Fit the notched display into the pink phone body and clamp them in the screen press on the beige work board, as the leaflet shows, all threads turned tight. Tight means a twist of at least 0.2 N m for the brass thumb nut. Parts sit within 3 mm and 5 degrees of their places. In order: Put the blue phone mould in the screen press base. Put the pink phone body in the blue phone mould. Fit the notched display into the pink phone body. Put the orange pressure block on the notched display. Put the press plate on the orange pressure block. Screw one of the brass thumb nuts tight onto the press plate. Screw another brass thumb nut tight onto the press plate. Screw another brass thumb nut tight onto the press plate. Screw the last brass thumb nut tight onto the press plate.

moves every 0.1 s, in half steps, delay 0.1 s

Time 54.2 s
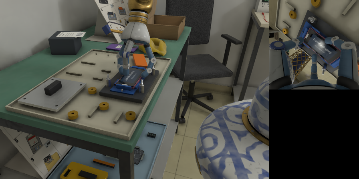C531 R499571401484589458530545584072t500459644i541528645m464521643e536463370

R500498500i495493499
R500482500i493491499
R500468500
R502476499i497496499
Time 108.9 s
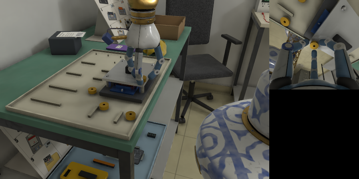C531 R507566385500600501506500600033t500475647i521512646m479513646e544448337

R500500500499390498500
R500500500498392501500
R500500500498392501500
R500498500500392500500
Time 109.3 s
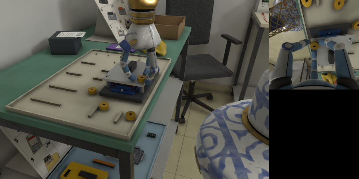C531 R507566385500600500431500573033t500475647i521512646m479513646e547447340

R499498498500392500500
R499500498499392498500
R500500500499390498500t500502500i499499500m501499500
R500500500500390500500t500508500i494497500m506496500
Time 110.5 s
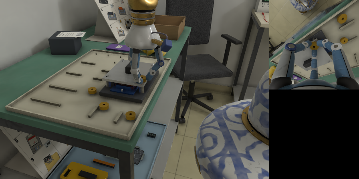C531 R507567385500600500401500512019t500483645i515508645m484510646e548447342

R500498500500604500500
R500498500500604500500m525484482
R500498500500602500500
R501498502501602502500
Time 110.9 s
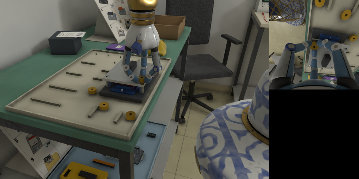C531 R507567385500600500437501578019t500484645i515508645m485510645e546448340

R501498502503602501500
R503498501502602499500
R503498501500602500500e483506477
R503498501500604500500
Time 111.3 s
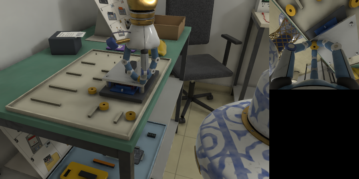C531 R507567385500600500509500600019t500483645i516508645m485510645e543449336

R503498501500604500500i473488482m524483482
R503498501500602500500
R503498501502602499500
R504498500502602499500
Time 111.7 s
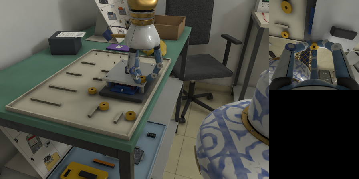C531 R507567385500600500576500565019t500483646i515508645m484509645e538451331

R504498500502602499500
R504498500500596500500
R504498500500586500500
R504498500500580500500
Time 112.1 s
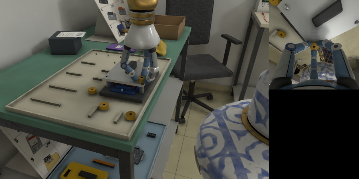C531 R507567385500600500600500499019t500483646i515508645m484509645e533454326

R504498500501580497500
R504498500501580497500
R503498501500580500500i474490483
R504498500500582500500
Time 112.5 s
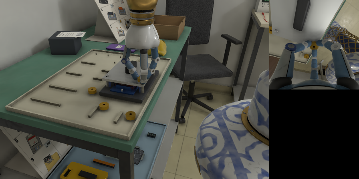C531 R507567385500600500582500443019t500483646i516505645m486512645e528458320

R504498500500580500500i472493483m522480482
R502498499500552500500t500519490i475498487m519478485
R502498499500522500500t500521488i472499485m519474482
Ri472500485m519473482
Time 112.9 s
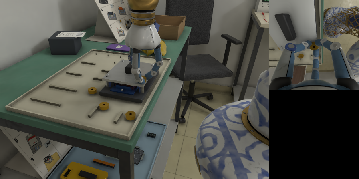C531 R507567385499600500554500416019t500483646i516502644m488515645e524462317

Rm519472481
Rt500518490i476496486m520478483
Rt500508497i490498496m509491495
R502496499t500499500i501500500m500501500
Rt500499500i501501500m499501500
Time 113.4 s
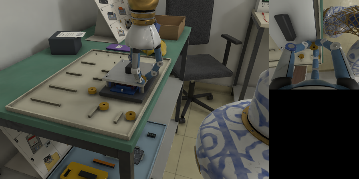C531 R507567385500600500554500416020t500482646i516502645m487515645e524462317

Rt500499500i501501500m499501500
Rt500499499i501502499m498501499
Rt500497500i502503500m497501500
Rt500497499i502502500
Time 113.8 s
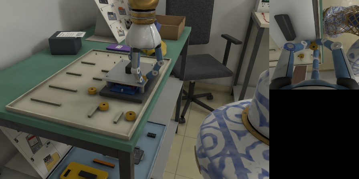C531 R507566385500600500554500416025t500479646i518504644m485516645e524462317

Rm499500500
Rt500499500i502504501m498498501
R500500500500496500500t500499501i502505502m496497501
R500500500500468500500t500498501i502506502m496497501
R500498500499432498500
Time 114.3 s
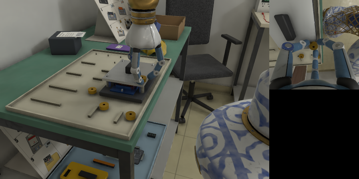C531 R507566385500600500557500418030t500476646i521508646m481514646e525461318

R500498500499412498500i501503500m498499500
R500500500500408500500t500501500i498501500m500498500
R499500498498408501500t500507500i493497500m506496500
R500498500498410501500t500512500i490495500m510494500
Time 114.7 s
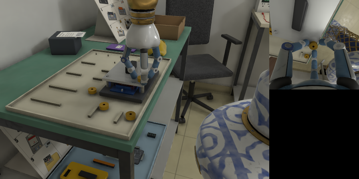C531 R507566385500600500595500469032t500476646i521512646m479512646e531455324

R498498501500438500500t500507500i494497500m506496500
R500500500t500505496i493496495m507496495
R502502499500506500500t500513491i484490488m518490487
R502502499500520500500t500521487i476485481m526486480
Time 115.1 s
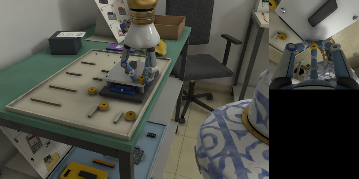C531 R507566385500600500600500504021t500480647i515509646m484509646e534454326

R500498500500524500500i477486483m524487483
R500498500500524500500t500520489i477487484
R500498500500524500500t500517491i479490487m519487487
R501498502500526500500t500519489i476489484m521484485
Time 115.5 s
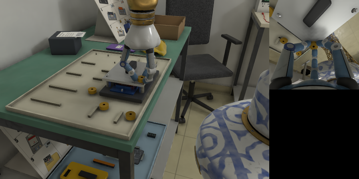C531 R507567385500600500599500487019t500481645i516506645m487510644e532455325

R501498502500526500500i475490484m520484485
R500498500500526500500m520483485
R502496499500526500500t500519490i475492485m520481485
R502496499500526500500
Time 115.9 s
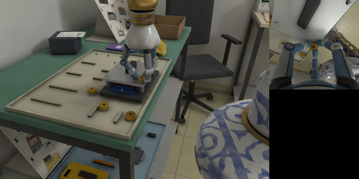C531 R507567385500600500595500468019t500482645i516505644m488512645e530456323

R502498499500526500500i474494485m518479484
R500498500502526499500
R500498500502526499500
R500498500500526500500m517476484
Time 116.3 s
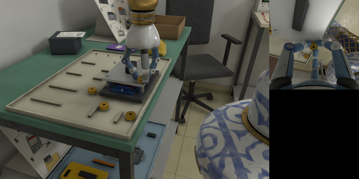C531 R507567385500600500587500451019t500482645i515506644m488513645e528458321

R500498500500526500500
R500498500500526500500i475494485m515474484
R500498500500526500500
R500498500500528500500
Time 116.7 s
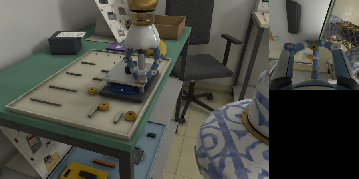C531 R507567385500600500576500436019t500481645i515506644m489513644e527459319

R500498500500528500500i475496485m514472483
R500498500500526500500
R497498499500526500500t501520489i478498488m514471483
R496498500500526500500
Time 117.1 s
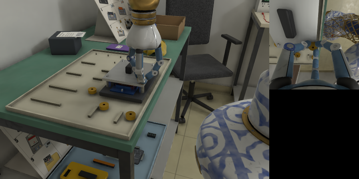C531 R508567385500600500563500422017t500481645i512505643m488514644e525461318

R496498500500518500500i479499490m513469483
R496498500500508500500
Rt501521489i479501490m513467482
hold
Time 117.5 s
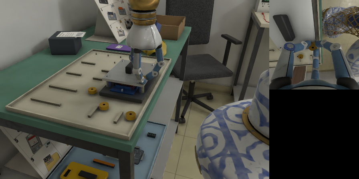C531 R508567385500600500555500416018t500481645i512505643m488514645e524462317

R496498500t501518490i482500491m515473483
Rt500508497i493499497m507488495
R496498500t500499500i499500500m502502500
Ri500501500m501502500
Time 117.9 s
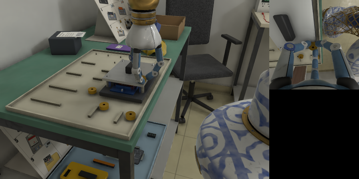C531 R507567385500600500554500416019t500481645i514504644m487514645e524462317

Rt500498500i500501500m499501500
Rt500498500i500502499m498500499
Rt500496500i501502499m496501499
Rt500497500i501503499
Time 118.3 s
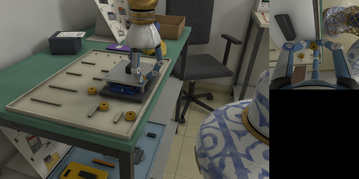C531 R507566385500600500554500416025t500478645i517506644m485516645e524462317

Rt500499500m498501500
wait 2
R500498500i501501501m499500501
Rt500498501i504503502m496498501
R500496500t500497501i505504502m495497501
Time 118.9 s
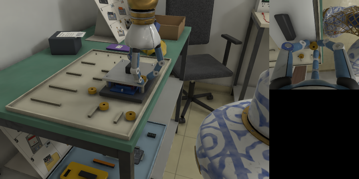C531 R507566385500600500554500416029t500477645i518509644m483517645e524462317

Rt500497501
Ri503503501m497498501
R500498500m498499501
Rt500499500
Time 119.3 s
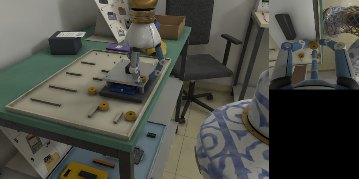C531 R507566385500600500554500416036t500474646i523513646m477514646e524462317

hold
hold
R500484500
R500464500500496500500
R499458494500466500500
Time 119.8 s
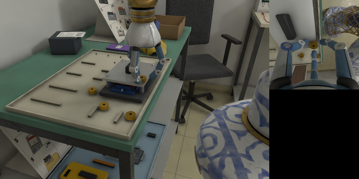C531 R507563385500600500555500416037t500473646i523513646m477514647e526460316

R497466488498428501500
R496482486498404501500
R495498485500392500500
R494506483500388500500
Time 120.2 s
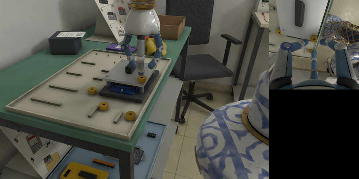C531 R506557382500600500591500458037t500473646i523513646m477513647e537452319

R496508482500390500500
R497508484500390500500
R494506483500388500500
R494506483499388498500
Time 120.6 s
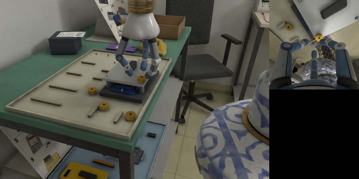C531 R506559379500600501592500540037t500473646i523513646m477513647e545448326

R494508483497390499500
R494508483498390501500
R496506482498388501500
R496506482500388500500
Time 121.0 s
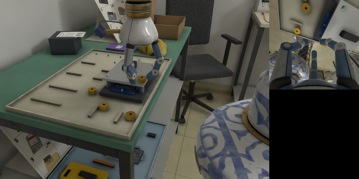C531 R504561375500600500532500595037t500473646i523513646m477513647e549446331

R495508485500390500500
R494508483500390500500
R496506482498388501500
R496506482497388499500
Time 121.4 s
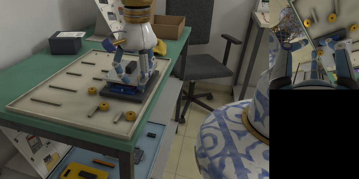C531 R503563371500600501451499587037t500473646i523513646m477513647e551445333

R497508484499390498500
R494508483500390500500
R494506483500388500500
R497506484500388500500
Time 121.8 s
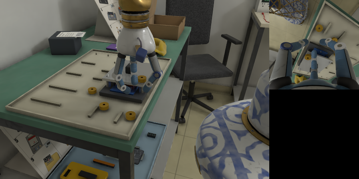C531 R502564367500600500402500521037t500473646i523513646m477513647e552445335

R496508482500390500500
R494508483500390500500
R494508483499388498500
R497508484499388498500e495502498
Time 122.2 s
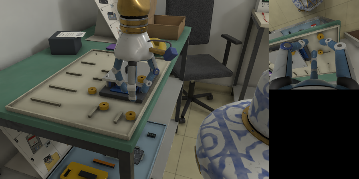C531 R501566363500600500419500442037t500473646i523513646m477513647e552445336

R497508484500390500500
R496508482500394500500
R495512485500402500500
R498520490500426500500
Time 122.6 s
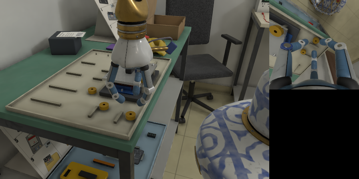C531 R500568360500600500487500401037t500473646i523513646m477513647e551446336

R499526494500454500500
R498518496500478500500
hold
hold
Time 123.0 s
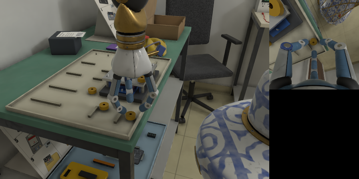C531 R500573358500600500517500401037t500473646i523513646m477513647e548447337

hold
hold
R504514498
R505528497t500502500i498499500m502499500
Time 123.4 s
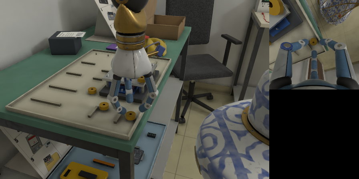C531 R500574358500600500517500401037t500473646i523513646m477513647e547447337

R504532498t500502499i497499499m504498498
R502526499t500507498i492495497m509494496
R500516500t500501500i499499500m502499500
Rt500505499i494496498m506496498
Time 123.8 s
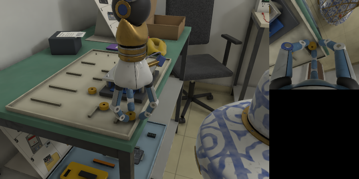C531 R501579358500600500517500401027t500477645i518511645m482511645e543449338

Rt500508497i491495496m510494496
R500500500t500507497m509494495
Rt500509497i490494496m510493496
Rt500509497m508491496
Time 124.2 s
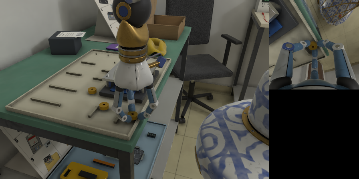C531 R501579358500600500517500401022t500479645i515509643m486511644e543449338

Rt500510496i491495496m508490495
Rt500511496i489494496m510488494
Rt500512495i488493495m511487493
hold
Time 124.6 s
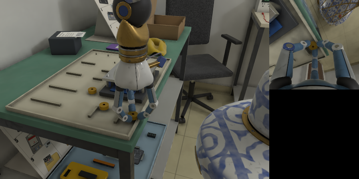C531 R501579358500600500517500401021t500480645i515508644m486511645e543449338

R496498502
R496482502
R496462506i488493493m509486493
R496438524t500513494i489494493m509486493
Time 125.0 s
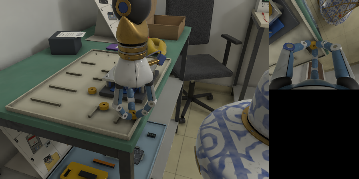C531 R501575358500600500517500401017t500480645i511506643m487510644e546448338

R494428549500498500500i491495494
R492440577499496498500
R488458598499494498500
R487470610499492498500i492494495m510485493
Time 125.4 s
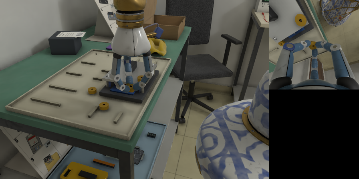C531 R499562374500600499519499402017t500480645i511507643m487510645e551446341

R489474613502492499500
R488474612502492499500
R488474612502494499500
R488476612503494501500
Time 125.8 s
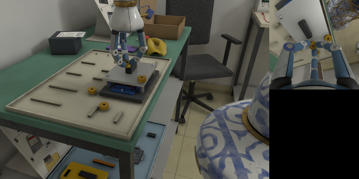C531 R496556398501600499525499403017t500480645i511507643m486509646e545450350

R487482610501494502500e466528545
R490502597501494502500t500513495m511485491
R491526579503494501500
R495540546
